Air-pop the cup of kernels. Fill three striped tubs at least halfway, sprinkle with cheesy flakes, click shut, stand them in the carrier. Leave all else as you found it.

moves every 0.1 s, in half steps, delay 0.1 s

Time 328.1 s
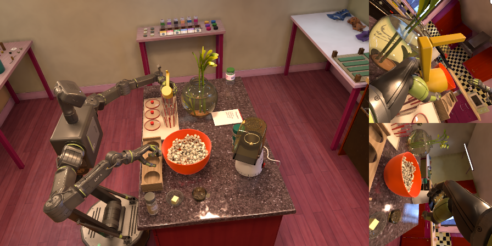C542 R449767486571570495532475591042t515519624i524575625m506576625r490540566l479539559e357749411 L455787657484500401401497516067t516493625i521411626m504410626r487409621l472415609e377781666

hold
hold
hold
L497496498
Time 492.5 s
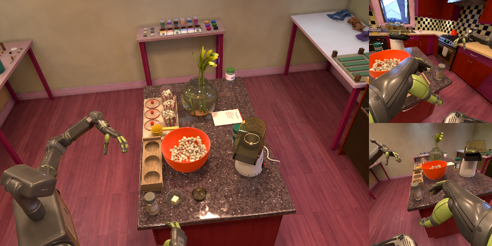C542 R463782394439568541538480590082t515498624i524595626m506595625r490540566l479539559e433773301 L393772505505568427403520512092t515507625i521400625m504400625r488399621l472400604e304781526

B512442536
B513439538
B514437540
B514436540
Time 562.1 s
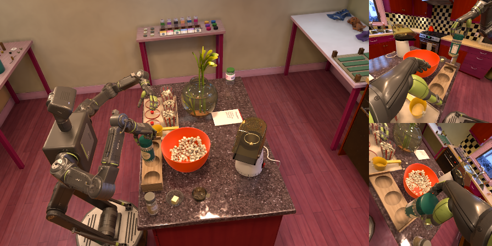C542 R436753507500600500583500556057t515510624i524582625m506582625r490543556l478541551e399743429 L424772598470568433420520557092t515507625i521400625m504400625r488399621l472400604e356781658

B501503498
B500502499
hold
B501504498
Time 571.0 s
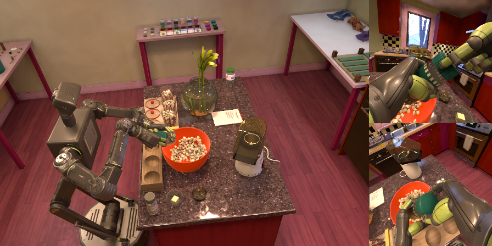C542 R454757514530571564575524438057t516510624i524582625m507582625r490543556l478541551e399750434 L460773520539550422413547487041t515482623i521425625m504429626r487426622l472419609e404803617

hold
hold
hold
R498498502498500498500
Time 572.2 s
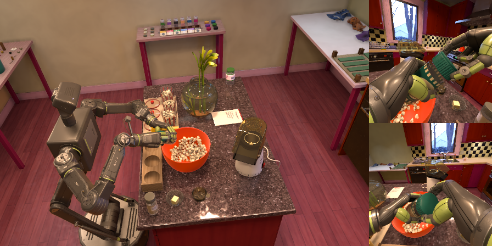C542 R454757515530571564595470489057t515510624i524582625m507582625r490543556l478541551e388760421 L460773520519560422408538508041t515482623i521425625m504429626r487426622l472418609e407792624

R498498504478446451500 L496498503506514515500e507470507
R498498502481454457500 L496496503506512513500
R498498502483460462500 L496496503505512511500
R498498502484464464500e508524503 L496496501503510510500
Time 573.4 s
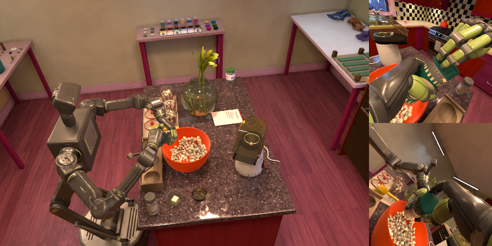C542 R454756514530571564485437576057t515510624i524582625m507582625r490543556l478541551e395777429 L457774521474569432409507541041t515482623i520425625m504429626r487426621l472419609e411779622

R494502503464422429500 L494494503508522519500
R494500503464422431500e551436573 L494494503508522517500
R494500503462422431500 L492494501510522517500
R496502501462424431500e525424556 L492496501510522519500
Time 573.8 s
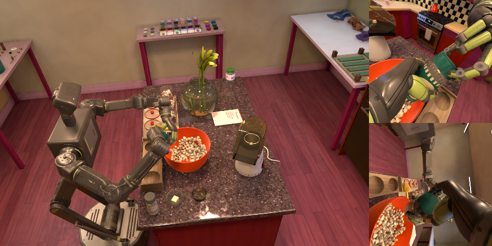C542 R453756514530569565421480558057t515510624i524582625m507582625r490543556l478541551e407768444 L456773521454568443417491556041t515482623i520425625m504429626r487426622l472419609e414775615

R496502501467432438500t502533493m499483496e512416534 L494496501508520517500
R498500500472444446500e496420514 L494494501506516513500
R497496496482466468500 L494494501505510509500
R495494493492488487500
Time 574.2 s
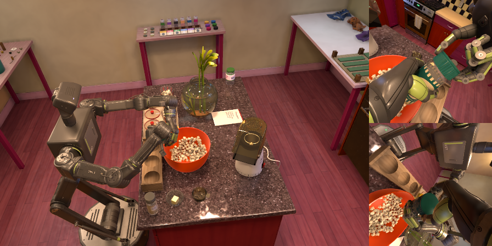C542 R453756514530570565405530511057t515510624i524582625m506582625r490543556l478541551e410752451 L455773522438564455429477566041t514482623i520425625m503429626r487426622l472418609e417771607

hold
hold
hold
hold
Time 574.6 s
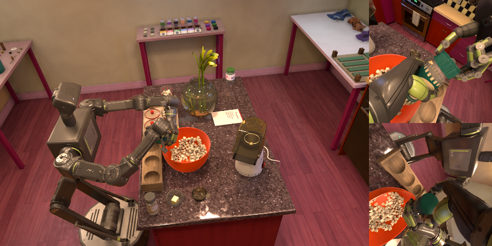C542 R453756513530570565407535505057t514510624i523582625m506582625r490543556l478541551e409750451 L454773522436563456430475567041t516482623i520424625m504429626r487426622l472419609e417770606

hold
hold
hold
Rt504533493 E501500
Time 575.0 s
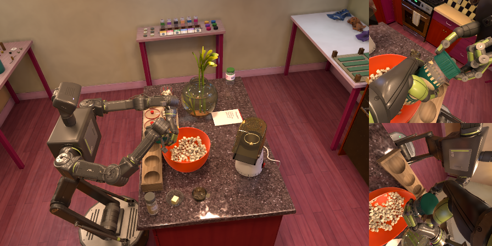C542 R453756513530570565407536505057t514510624i523582625m506582625r490543556l478541551e409750451 L454773522436563456430475567041t516482623i520424625m504429626r487426622l472419609e417770606

E514498
E538494
E561489
E567488
E551491
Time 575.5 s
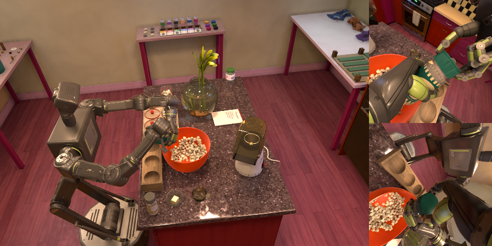C542 R453756513530570564407536505057t515510624i523582625m506582625r490543556l478541551e409750451 L454773522436563456430475567041t516483623i520425625m504429626r487426622l472419609e417770606

hold
hold
hold
hold
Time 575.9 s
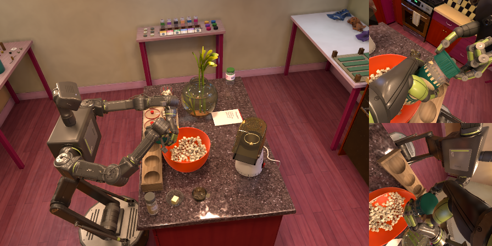C542 R453756513530570564407536505057t516510624i523582625m506582625r490543556l478541551e409750451 L454773522436563456430475567041t516483623i520425625m504429626r487426622l472419609e417770606

hold
hold
hold
hold
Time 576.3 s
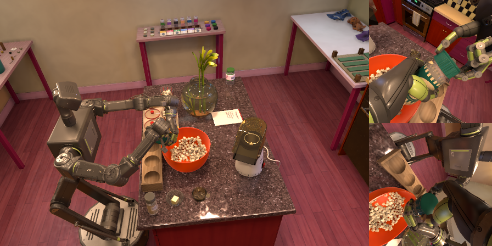C542 R453756513530570564407536505057t516510624i523582625m506582625r490543556l478541551e409750451 L454773522436563456430475567041t516483623i520425625m504429626r487426622l472419609e417770606

hold
R496496500 L497498501
R494488495497500501500 L498502504499500497500
R490480489e497484501 L502506505
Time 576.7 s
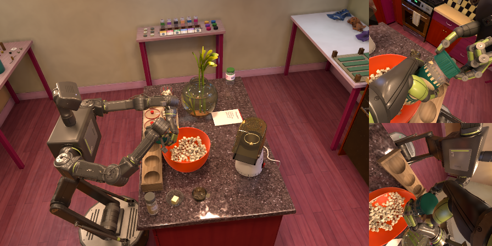C542 R453755513530570564407536505057t516510624i523582625m506582625r490543556l478541551e409750451 L454773522436563456430475567041t516483623i520425625m504429626r487426622l472419609e417770606

R488478488t501534493i499484498e494484495 L507500510
R488480488 L511490514
L521476531501498498500
L528468554502494496500
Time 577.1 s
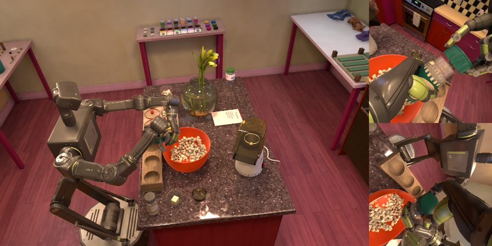C542 R451752510530571564407535505057t515510624i524582625m506582625r490543556l478541551e408747450 L456773524436563456430476567041t516483623i520425625m504429626r487426622l472419609e417770606

R497498501 L517476583504488495500
Rt502533493 L498494600506482492500e476506586
L487504611507478490500e467512601
L483506611507478490500e457516599
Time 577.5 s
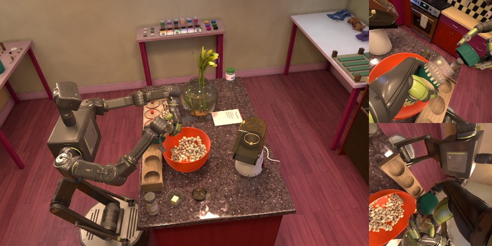C542 R451751510530571564406535505057t515510624i524582625m506582625r490543556l478541551e408747449 L461769539443567453423477560041t516483623i520425625m504429626r487426622l472419609e414768617

L483508611506478492500e451516592
L484508607506478492500e448510584
L485506605509478491500
L485506605509478491500
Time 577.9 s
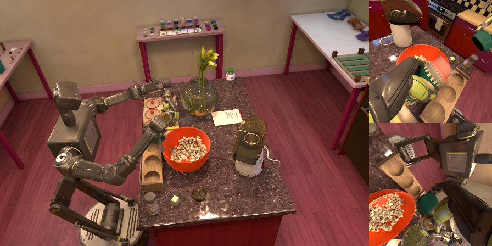C542 R451751510530571564407535505057t515510624i524582625m506582625r490543556l478541551e408747450 L458772563457573447413481545041t516483623i520425625m504429626r487426622l472419609e403771639

L484506607506478492500
Rt503532493i498485498 L484506607506478492500
L484508607509478491500
L483508604509478491500
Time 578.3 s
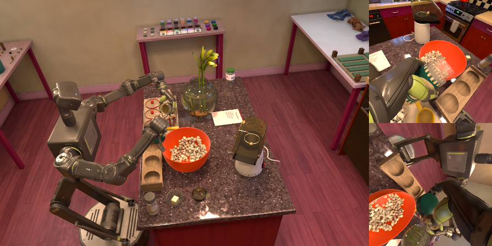C542 R451751510530571564406535505057t515510624i524582625m506582625r490543556l478541551e408747450 L456774587471578444405485528041t516483623i520425625m504429626r487426622l472419609e389773654

L483506604509478491500
L483506604509478491500
L484508603507478490500e426486537
L484508603507478490500
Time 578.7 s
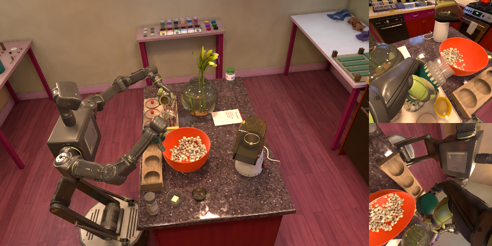C542 R451751511530571564407535505057t515510624i524582625m506582625r490543556l478541551e408747450 L454777610486583445401491511041t516483623i520425625m504429626r487426622l472419609e373772664

L483506604508478493500
L484506603508478493500
L484508598509478491500
L485512592510478492500
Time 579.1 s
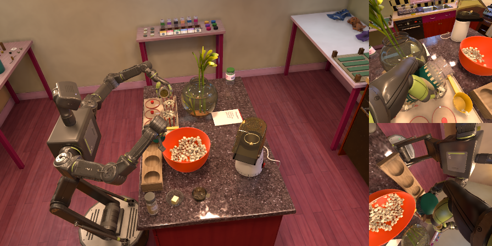C542 R451751511530571564407535505057t515510624i524582625m506582625r490543556l478541551e408747450 L451779634501585448400497494041t516483623i520425625m504429626r487426622l472419609e357769670

L488522565519486498500
L493536534528492502500
L498548510535498505500
L498552499536500508500
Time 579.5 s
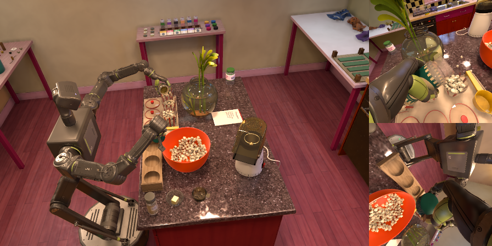C542 R451751511530571564407535505057t515510624i524582625m506582625r490543556l478541551e408747450 L450785649509591460402502482041t516483623i520425625m504429626r487426622l472419609e349766672

L499552497537500510500
L496546498538500508500
L497530497536500508500
L498514495533500509500
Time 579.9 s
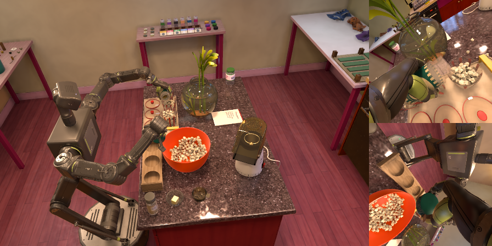C542 R451751510530571564406535505057t515510624i524582625m506582625r490543556l478541551e408747450 L449797651503599487401501483041t516483623i520425625m504429626r487426622l472419609e351768671

L499502493528500506500
L499496493524500504500
L500496491526500505500
L499496488530500507500
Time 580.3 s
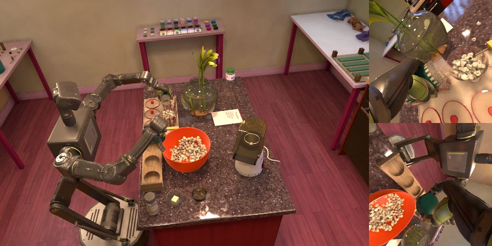C542 R451751510530571564407535505057t515510624i524582625m506582625r490543556l478541551e408747450 L449799651498600509401500483041t516483623i520425625m504429626r487426622l472419609e357770670

L499496493520500505500
hold
L497498503486500498500
L496498505474500495500
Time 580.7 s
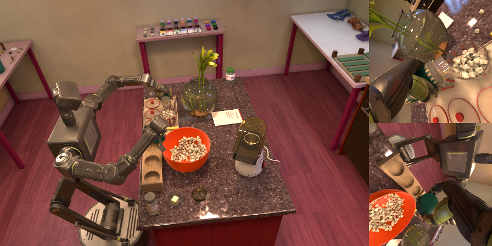C542 R451751510530571564406535505057t515510624i524582625m506582625r490543556l478541551e408747450 L450799650495597523402499483041t516483623i520425625m504429626r487426622l472419609e361772669

L496496505480500495500
L496496500493500497500
L497496497
hold
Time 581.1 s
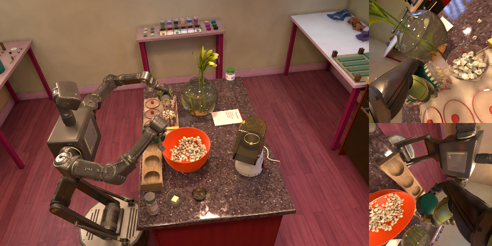C542 R451751511530571564407535504057t515510624i524582625m506582625r490543556l478541551e408747450 L449799651498600510401500483041t516483623i520425625m504429626r487426622l472419609e357770670

hold
hold
L497496497
L498496495
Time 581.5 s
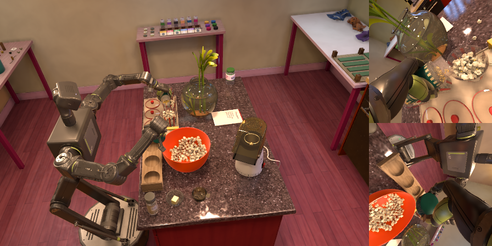C542 R451751510530571564406535505057t515510624i524582625m506582625r490543556l478541551e408747450 L449799651498600510401500483041t516483623i520425625m504429626r487426622l472419609e357770670

hold
hold
hold
L497494497510500502500
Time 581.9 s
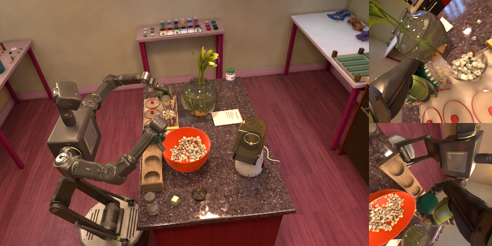C542 R451751510530571564407535505057t515510624i524582625m506582625r490543556l478541551e408747450 L450799650498600510401500483041t516483623i520425625m504429626r487426622l472419609e357771670

L498492495520498505500
L500490491523498506500
L501490489523500506500e534504489
L499492493515500505500e520498494
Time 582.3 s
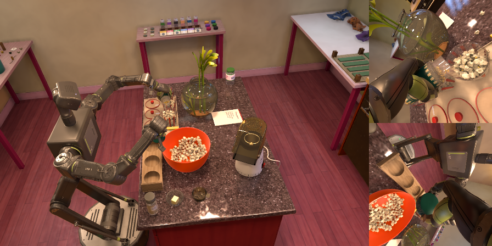C542 R451751511530571564406535505057t515510624i524582625m506582625r490543556l478541551e408747450 L450798650495597523402499482041t516483623i520425625m504429626r487426622l472419609e362772669

L499494497504500500500
L497500503490500498500
R496496500 L496502505480500495500
Rt501532493m500484496 L495502506477500494500
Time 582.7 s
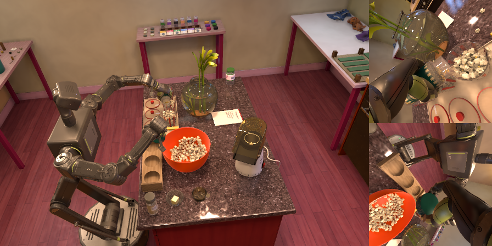C542 R451751510530571564406535505057t515510624i524582625m506582625r490543556l478541551e408747450 L450798650494597522402498482041t516483623i520425625m504429626r487426622l472419609e363771668

L497498503477500494500
L497496501486500496500
hold
hold
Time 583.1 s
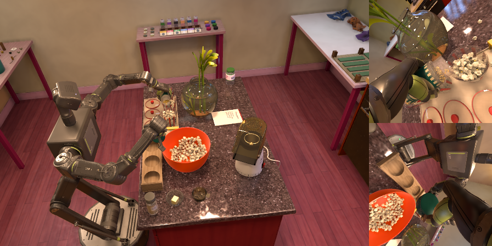C542 R451751511530571564407535504057t514510624i524582625m506582625r490543556l478541551e408747450 L450799651498600510402499482041t516483623i520425625m504429626r487426622l472419609e358770670

L497496497500500500500
hold
hold
hold
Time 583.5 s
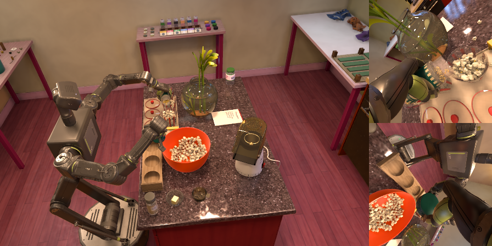C542 R451751511530571564406535505057t514510624i524582625m506582625r490543556l478541551e408747450 L450799650498600509402499482041t516483623i520425625m504429626r487426622l472419609e358770670

hold
hold
Rt503531494 L498498495512502503500
L500498491526502505500
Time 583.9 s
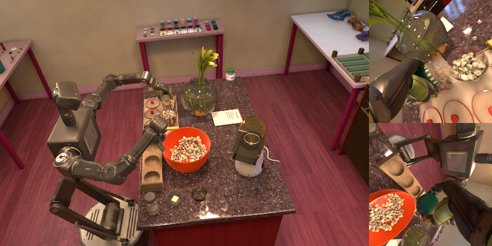C542 R451751511530571564407535505057t514510624i524582625m506582625r490543556l478541551e408747450 L449799651497599510402499482041t516483623i520425625m504429626r487426622l472419609e358770670

L501492489532500508500
L499486488528500506500
L498488490518500504500
L497494497504500500500
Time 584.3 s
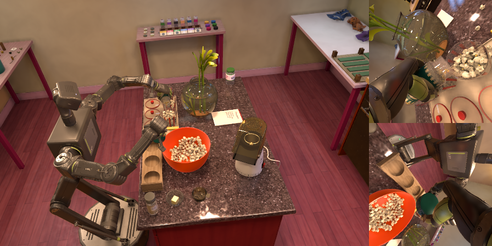C542 R451751510530571564406535505057t515510624i524582625m506582625r490543556l478541551e408747450 L450797649493595530402499483041t516483623i520425625m504429626r487426622l472419609e364772668

L497502503488500497500
L495508506476500496500
L497504507470500493500
L497498507473500492500
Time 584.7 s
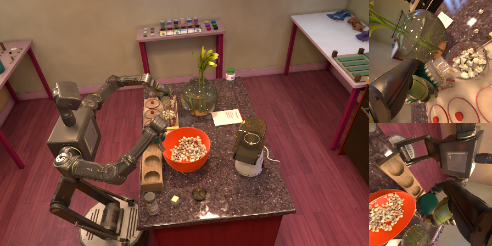C542 R451751511530571564407535505057t515510624i524582625m506582625r490543556l478541551e408747450 L449799650495598520402498483041t516483623i520425625m504429626r487426622l472419609e362771669

L497496503483500494500
hold
hold
hold
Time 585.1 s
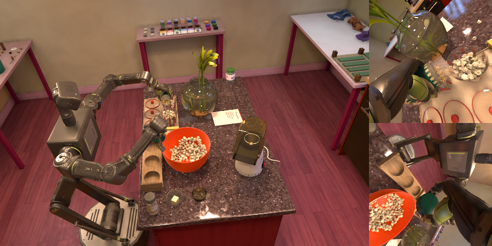C542 R451751511530571564407535505057t515510624i524582625m506582625r490543556l478541551e408747450 L449799651498600509401500483041t516483623i520425625m504429626r487426622l472419609e357770670

hold
hold
hold
L498496490512500503500
L501496483523500506500
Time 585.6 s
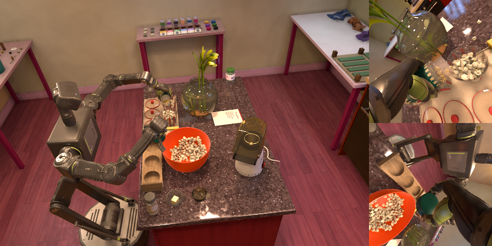C542 R451751511530571564406535505057t515510624i524582625m506582625r490543556l478541551e408747450 L449799651498600509401500483041t516483623i520425625m504429626r487426622l472419609e357770670

L504492482528500506500
L502488486528500506500
L499484488528500506500
L498484490525500507500
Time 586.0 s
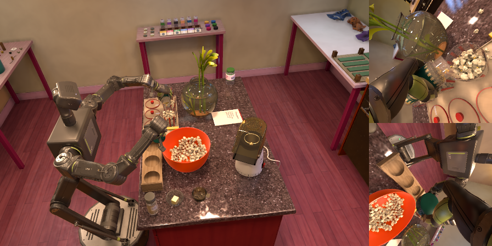C542 R451751511530571564406535505057t515510624i524582625m506582625r490543556l478541551e408747450 L450798648494596528402499483041t516483623i520425625m504429626r487426622l472419609e365772668

L497488492515500505500
L497496497504500500500
L497502503490500498500
L497508507478500495500
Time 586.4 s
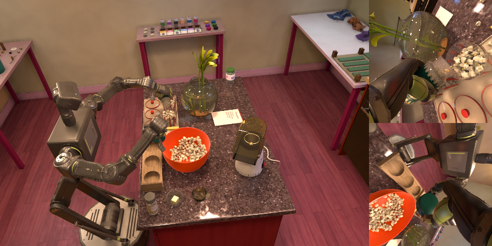C542 R451751511530571564406535505057t515510624i524582625m506582625r490543556l478541551e408747450 L450796648491592539402498482041t516483623i520425625m504429626r487426622l472419609e369773666

Rt502532493i499485498 L497508507473500492500
L495506506472500494500
L495502506472500494500
L496498505475500493500
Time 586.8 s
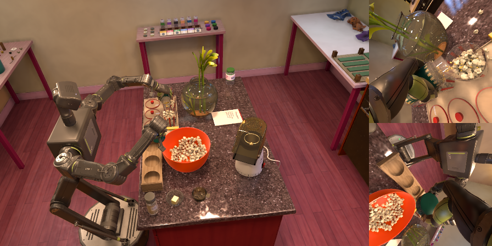C542 R451751511530571564407535505057t515510624i524582625m506582625r490543556l478541551e408747450 L450798649495598522402498483041t516483623i520425625m504429626r487426622l472419609e363772668

L497498501485500495500
hold
hold
hold
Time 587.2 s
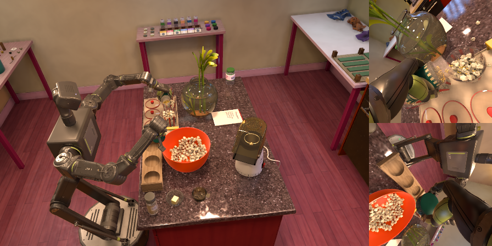C542 R451751511530571564407535505057t515510624i524582625m506582625r490543556l478541551e408747450 L450799649498600509401499483041t516483623i520425625m504429626r487426622l472419609e358771670

hold
hold
L498494495514500502500
L499494493528500506500
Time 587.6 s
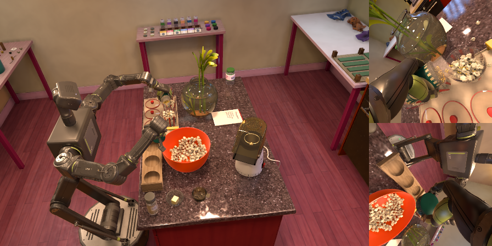C542 R451751511530571564406535505057t515510624i524582625m506582625r490543556l478541551e408747450 L450799649498600509401499483041t516483623i520425625m504429626r487426622l472419609e358771670

L499490488532500508500
L500486487532500508500
L500482487532500508500e542500484
L500482487530500507500
